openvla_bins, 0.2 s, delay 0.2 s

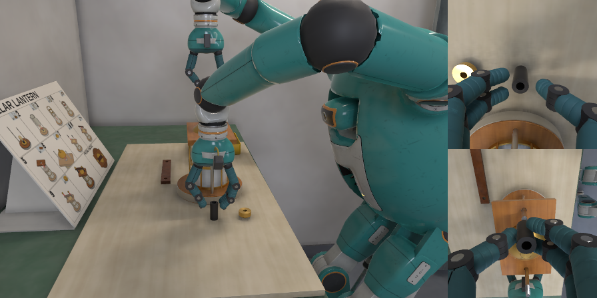R -46 -161 897, -1 95 32, 99 -3 12, 6, tips 0 -12 145, 12 12 146, -12 10 146. L -24 114 758, -1 95 32, -99 3 -12, 28, tips 0 23 146, 12 -22 146, -12 -22 146. Base. Camera 403, 1 -95 -31

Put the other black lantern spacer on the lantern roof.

128 130 129 128 128 128 0 128 128 128 128 128 128 128 128 128 127 131 129 128 128 128 56 128 128 128 128 128 128 128 128 128 128 128 128
